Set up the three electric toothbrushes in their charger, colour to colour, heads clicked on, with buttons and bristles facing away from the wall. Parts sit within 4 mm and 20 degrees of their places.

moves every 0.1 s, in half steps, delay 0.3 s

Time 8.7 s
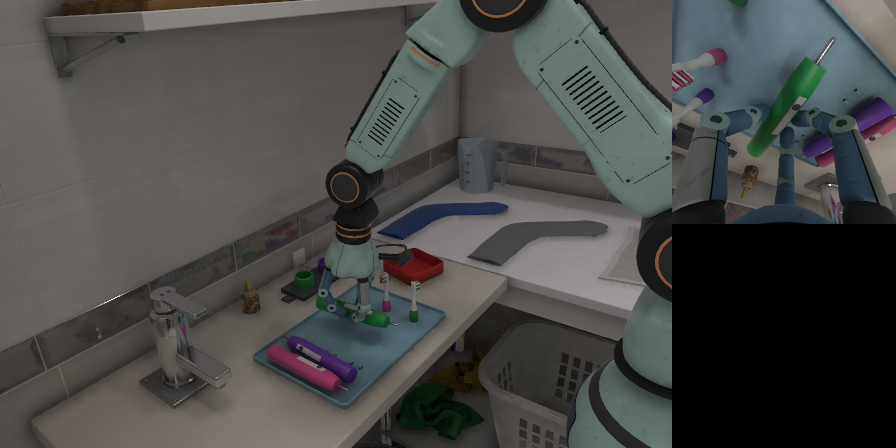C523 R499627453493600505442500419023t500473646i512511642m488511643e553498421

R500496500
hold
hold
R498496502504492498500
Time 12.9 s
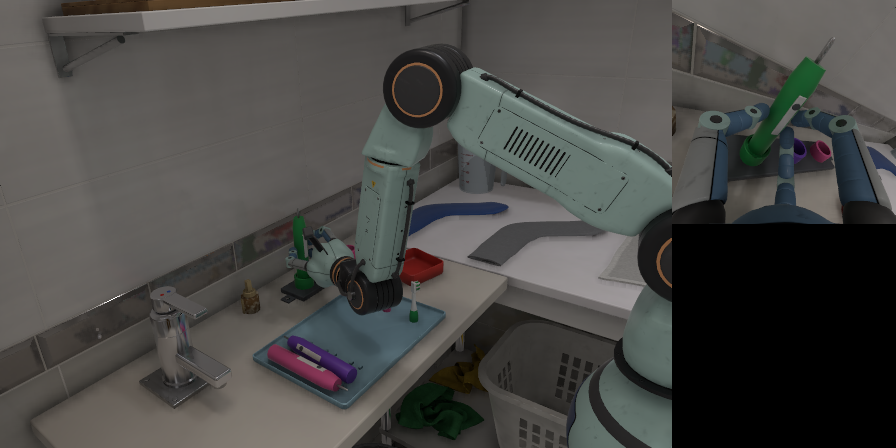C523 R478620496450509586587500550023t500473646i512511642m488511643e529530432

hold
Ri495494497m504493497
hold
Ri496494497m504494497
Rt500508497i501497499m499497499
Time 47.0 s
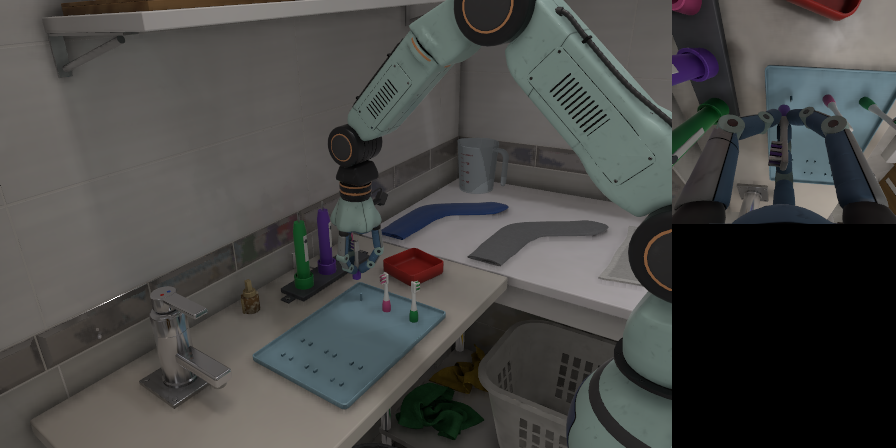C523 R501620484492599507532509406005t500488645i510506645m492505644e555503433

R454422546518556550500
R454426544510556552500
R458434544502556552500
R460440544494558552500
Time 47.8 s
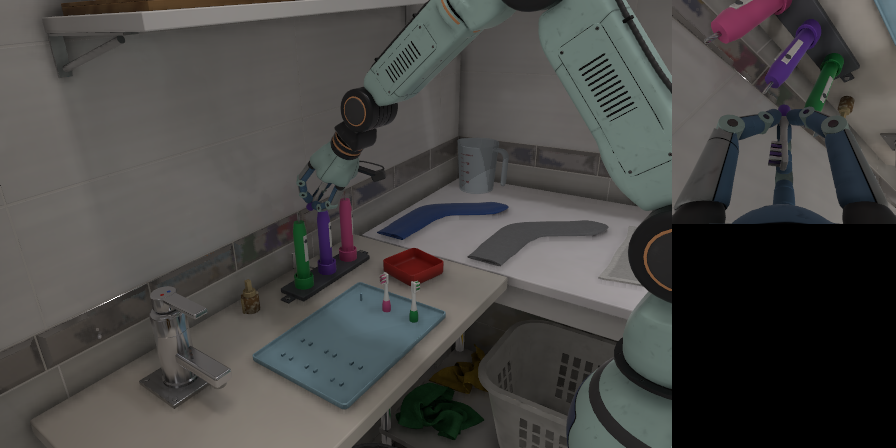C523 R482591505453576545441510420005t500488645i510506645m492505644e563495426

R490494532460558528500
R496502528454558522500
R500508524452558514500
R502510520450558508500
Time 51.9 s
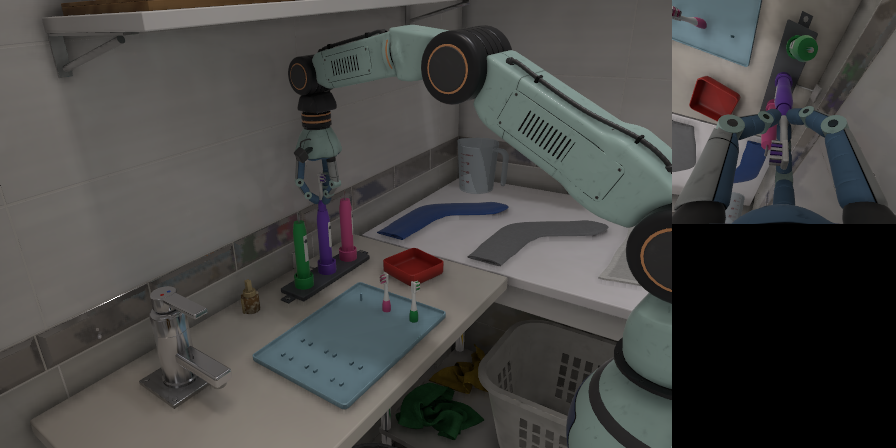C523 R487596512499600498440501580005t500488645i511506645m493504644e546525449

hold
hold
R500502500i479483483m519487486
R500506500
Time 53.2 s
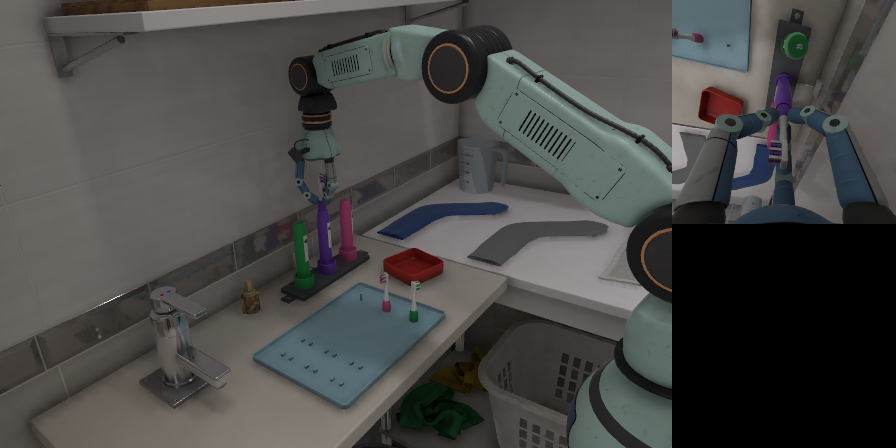C523 R487597512499600498447501585012t500484646i513507645m490506645e546525450

Ri503502501
Rm498501501
hold
hold
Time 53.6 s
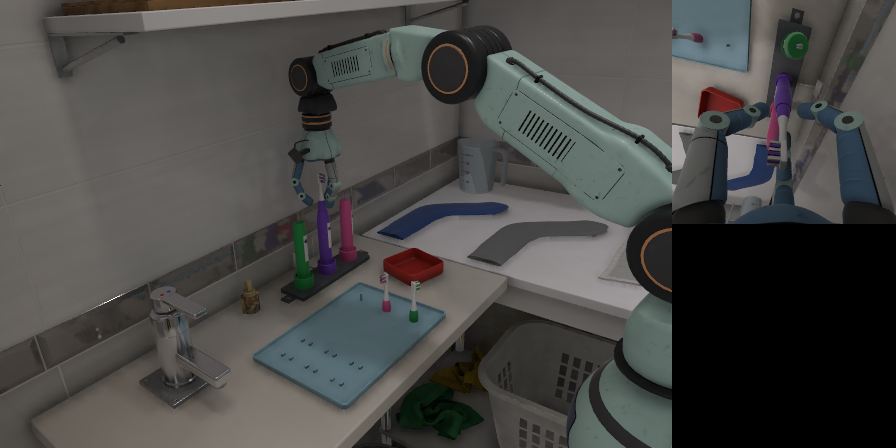C523 R487597512499600498447501585037t500473647i523513647m477513646e546525450

R506496492
R512494482
R520490470502498502500
R526488462506496506500
R530482462514490512500
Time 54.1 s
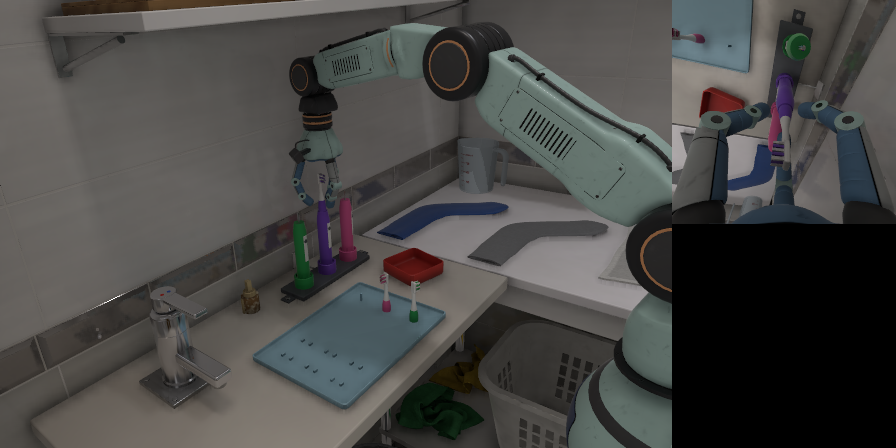C523 R488597511499600499447501585038t500473647i524513647m476514647e547522448

R532476464522484518500
R538472460528480520500
R542478454528476518500
R550496440518474508500
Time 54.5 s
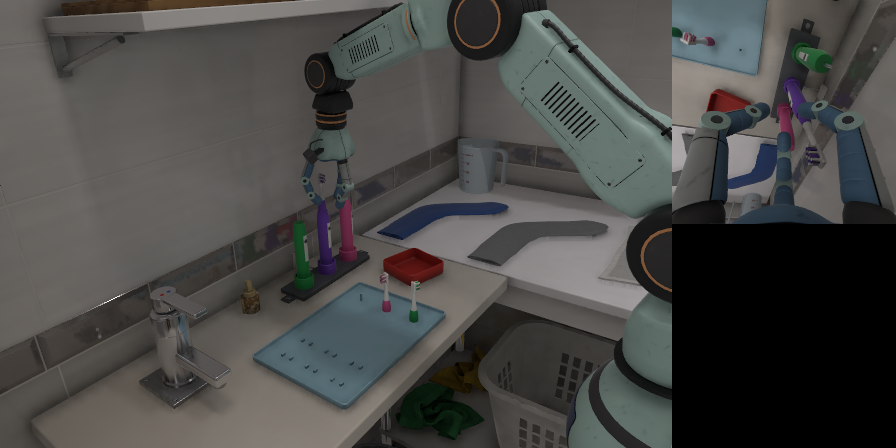C523 R494593503490599509441487580038t500473647i524513647m476514647e557504437

R560520426506476498500
R564544420496482488500
R566560418486486482500
R568572420482488480500
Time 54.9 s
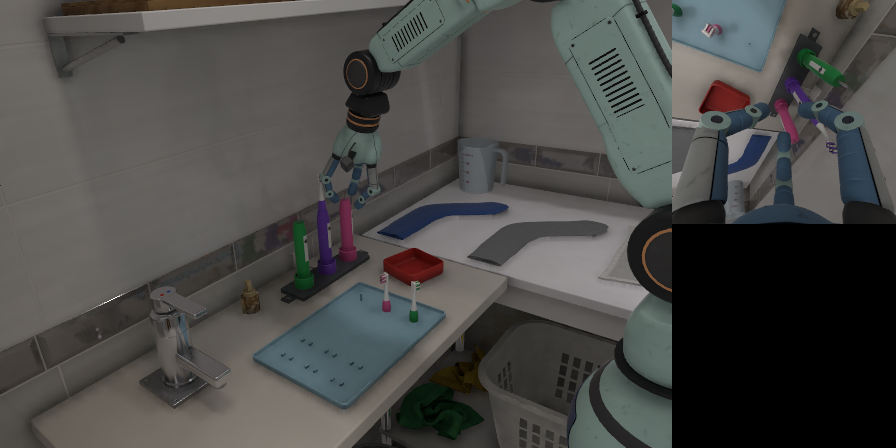C523 R505592490480596520429472565038t500473647i524513647m476514647e570490422

R566576422482490480500
R558568432484492482500
R548556444486494486500
R536542458490494490500
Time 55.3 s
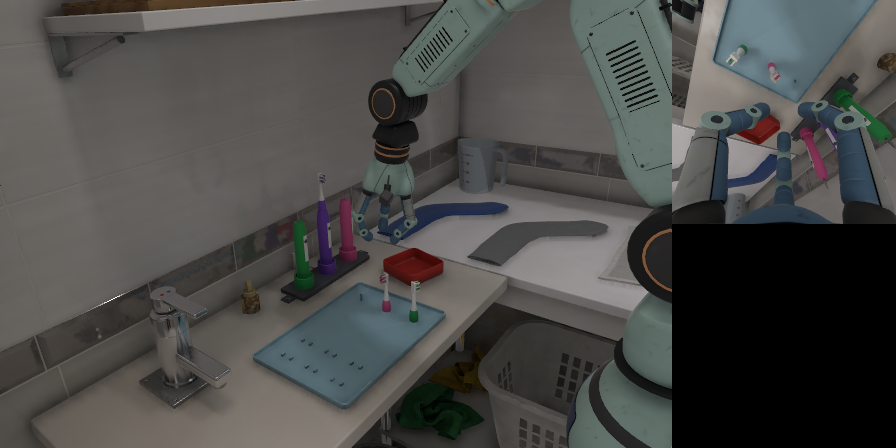C523 R519607472492599508421488560038t500473647i524513647m476514647e571488419

R522526474494496494500
R510514488496498496500
hold
hold
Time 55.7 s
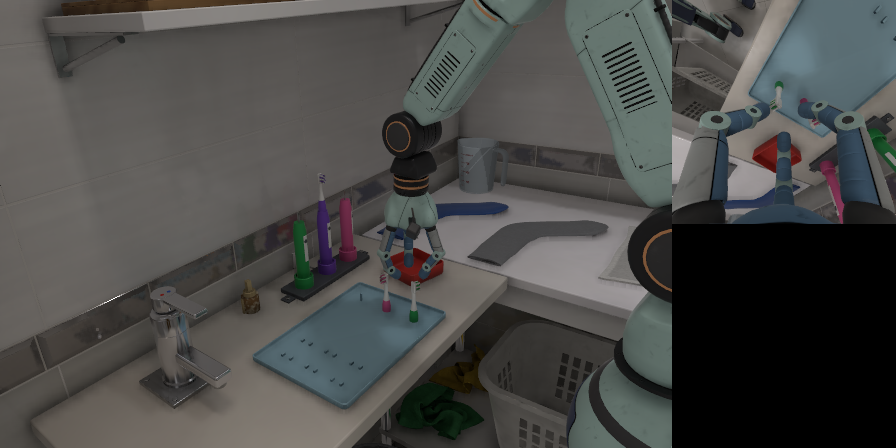C523 R527616462499600501418499557038t500473647i524513647m476514647e570489420

hold
R500504500
R500512500
R500528500
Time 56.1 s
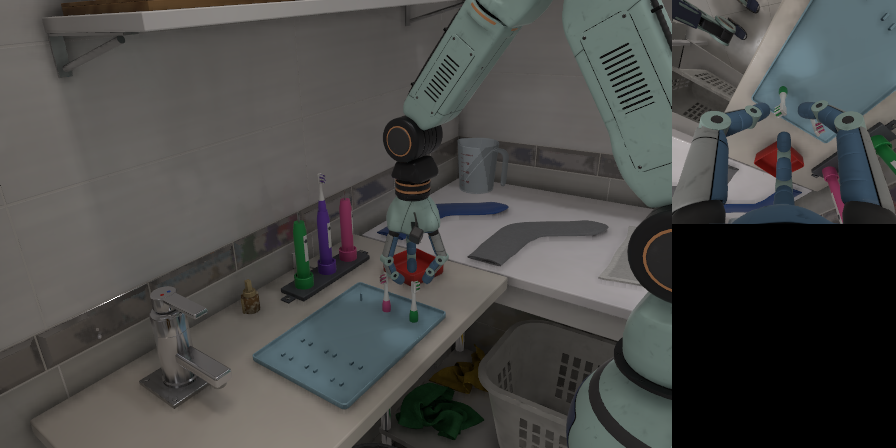C523 R528617462500600500418500557038t500473647i524513647m476514647e570490421

R500540500
R500550500
R500554500
R500550500
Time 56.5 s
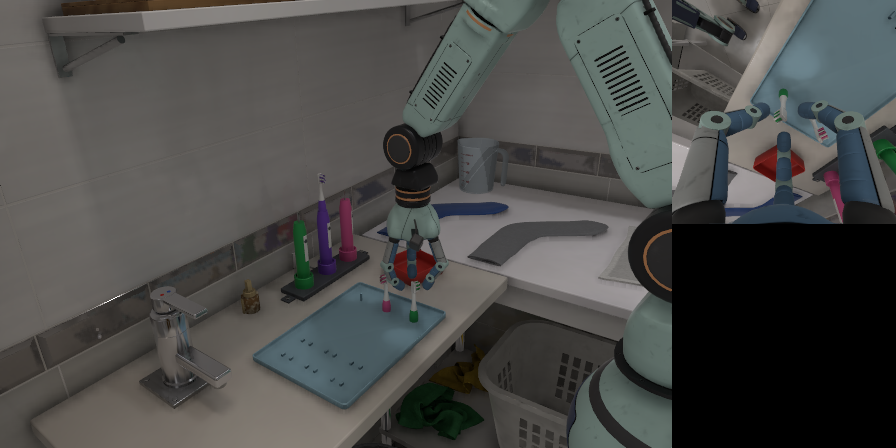C523 R528622462500600500418500557038t500473647i524513647m476514647e567492423

R500538500
R500524500
R500512500
hold
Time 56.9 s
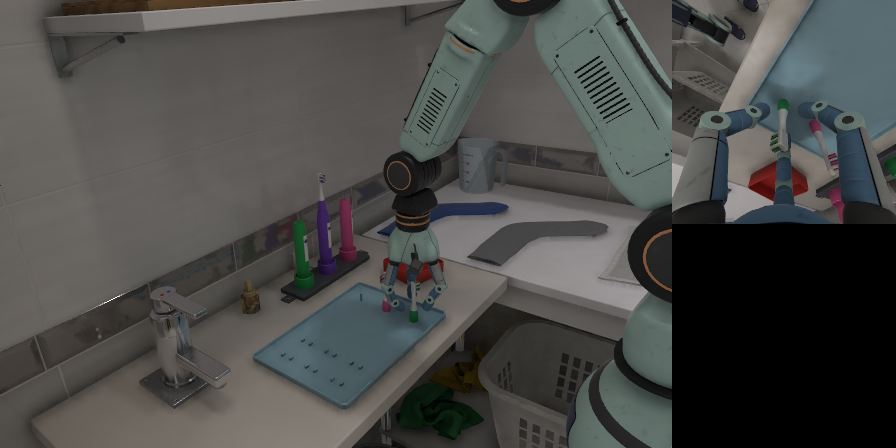C523 R528633462500600500418500557038t500473647i524513647m476514647e561497429

R500502500
Rt500506500i495497500m505497500
Rt500512500i490494500m511494500
Rt500512500i489494500m511494500
Rt500506500i494497500m506497500
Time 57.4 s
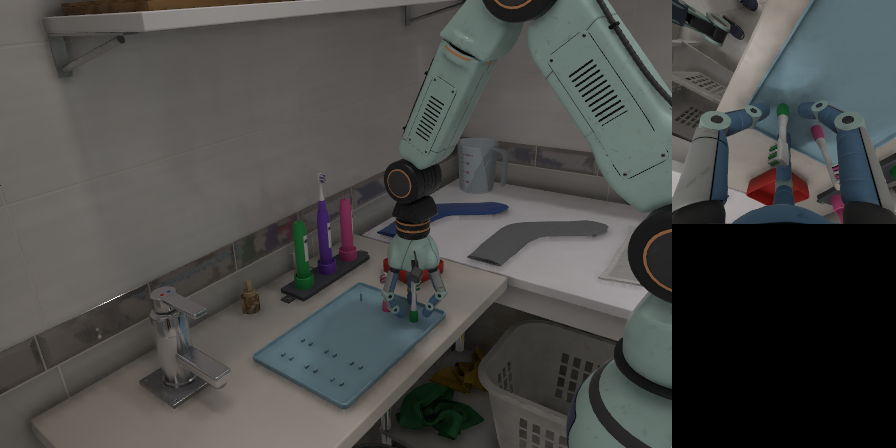C523 R528635462500600500418500557038t500473647i523513647m477513647e560498429

Rt500508496i489494494m511493494
Rt500518490i478487485m522487485
Rt500526484i470482475m530482475
Rt500524485i473484478m526485479
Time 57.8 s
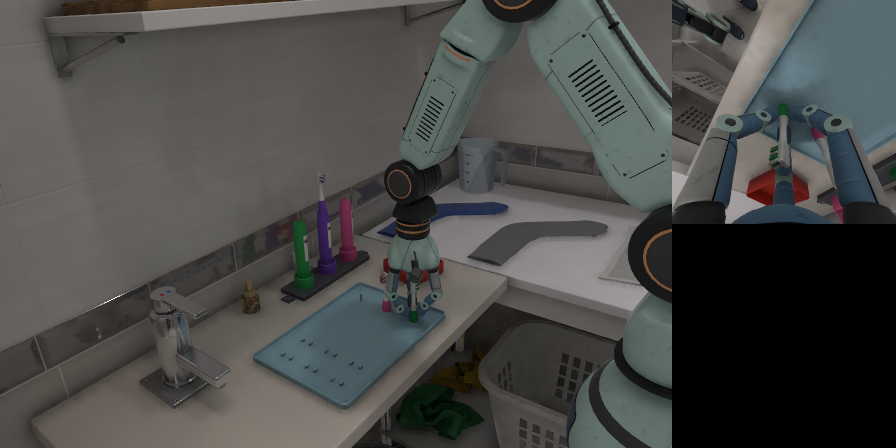C523 R528635462500600500418500557015t500485647i514508647m487508647e560498429

Rt500519489i479487485m520488485
R500496500m519488486
R500490500t500518490i480487486
R500482500
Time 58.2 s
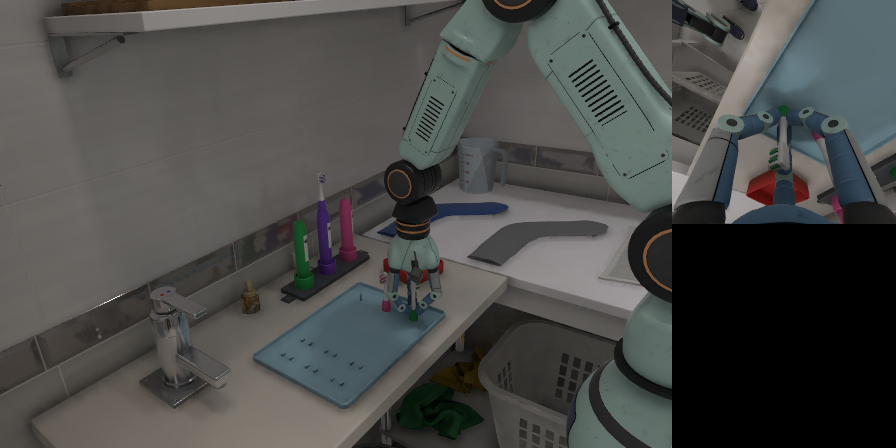C523 R528635462500600500418500557006t500488645i509506644m492505644e560498429

R500476500
R500470500
R500468500i481487486m518488487
R500472500
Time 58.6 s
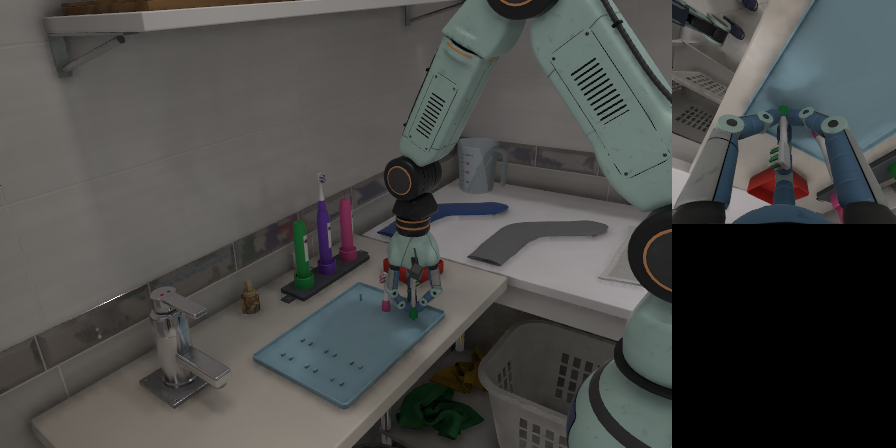C523 R528632462500600500418500557006t500488645i509506644m492505644e562496428

R500480500
R500488500
Rt500517491i482488487m517489488
Rt500517490
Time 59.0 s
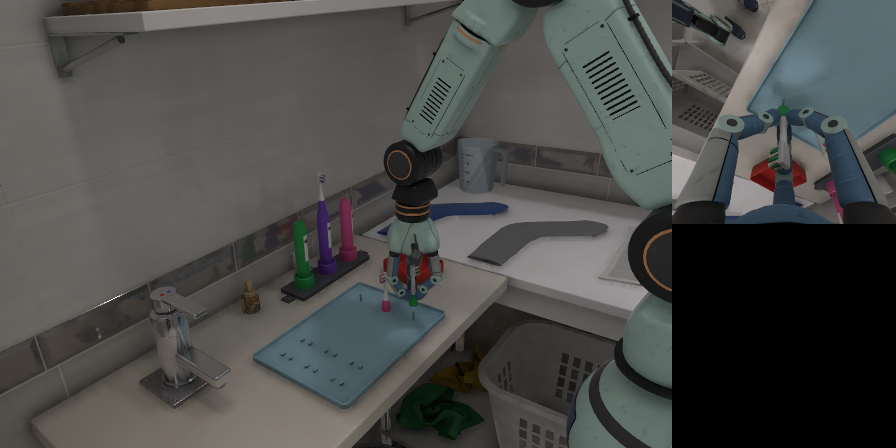C523 R528625462500600500418500557006t500488645i509506644m492505644e565493425

hold
R500500502500502500500i483488487
R498492508504506504500
R496480518510510510500
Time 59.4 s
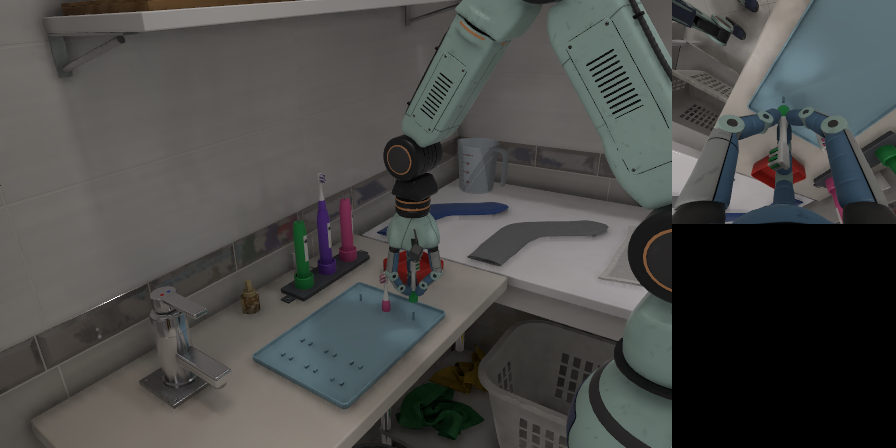C523 R528624462500600500418500557006t500488645i509506644m491505644e566493424

R490464532520518520500
R482450546526524528500
R470438554530530536500
R458430562530536544500
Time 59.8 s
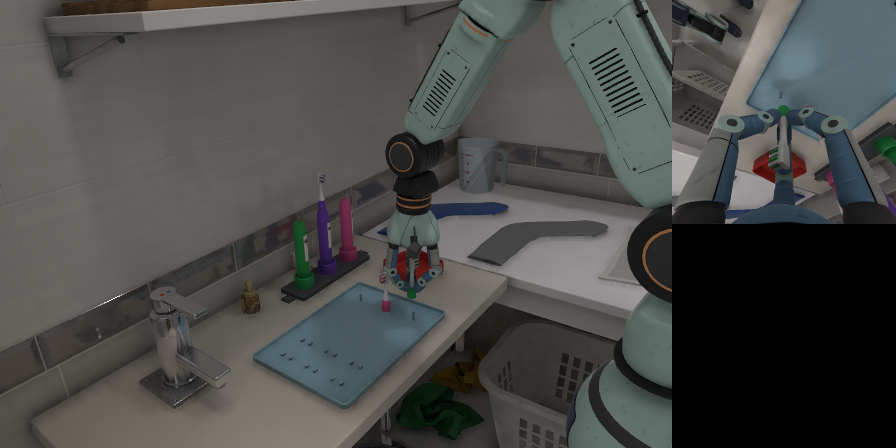C523 R527621465494600506421492561006t500488645i510506644m491505644e570490421

R444428562526536548500t500519489i480486485m519487486
R432432560520534546500t500521487i477484482m522485483
R420438556510530542500t500524485i475483479m524484480
R412444552502528538500
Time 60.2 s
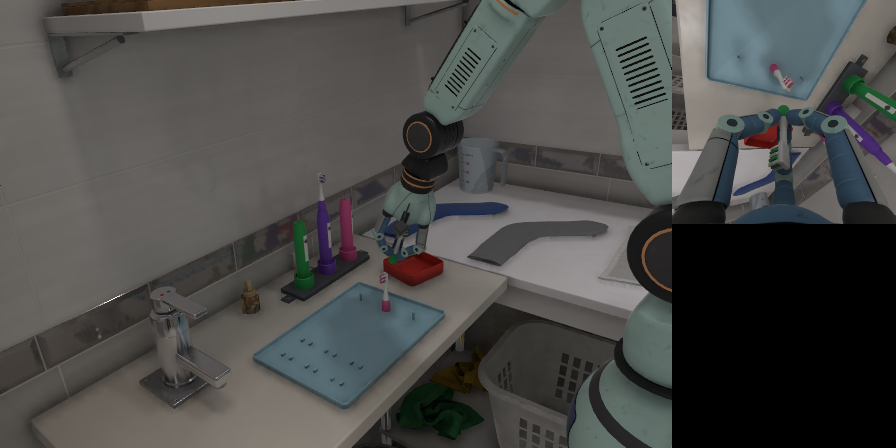C523 R519607478471591531446458572006t500488645i510506644m491505644e577485415

R408452546492526530500
R404458540484526522500t500523485i476483480
R404466532476526510500
R404474528468528502500
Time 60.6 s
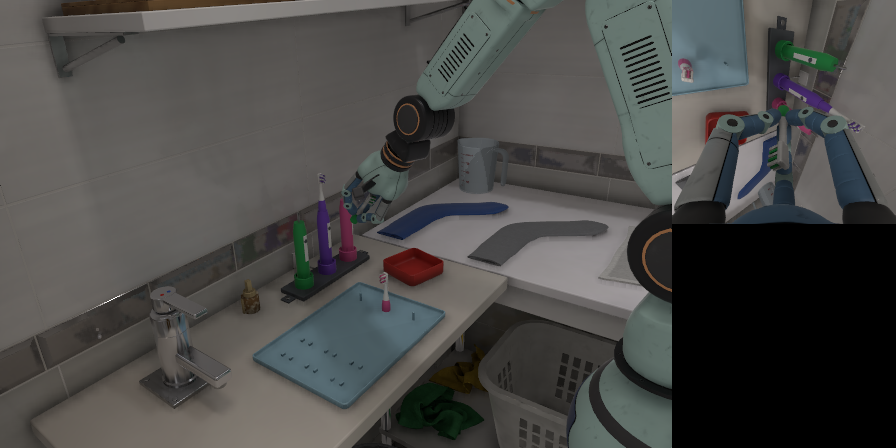C523 R501594491455577545479442579006t500488645i509505644m492505644e573487417

R414488522462528494500
R430500516458526484500
R452506510456526476500
R474508504456526470500
